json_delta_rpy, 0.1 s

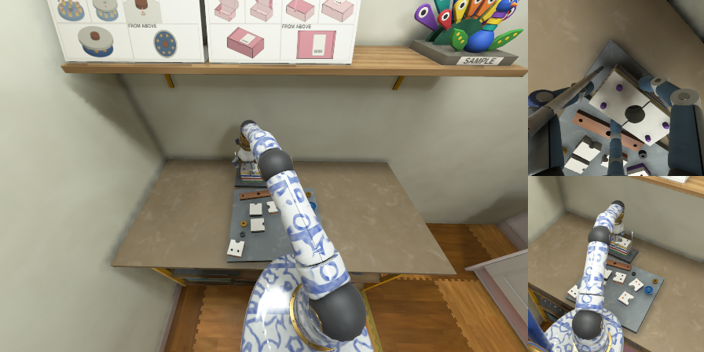R 663 254 104, 5 12 -99, 15 -98 -11, 72, tips 0 -42 146, 40 19 147, -39 22 146. Base. Camera 18 152 776, 66 1 -75, 1 -100 0

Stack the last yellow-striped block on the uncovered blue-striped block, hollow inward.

{"arm": {"position": {"x": -0.2, "y": -0.3, "z": 9.5}, "grip": 0.51}}
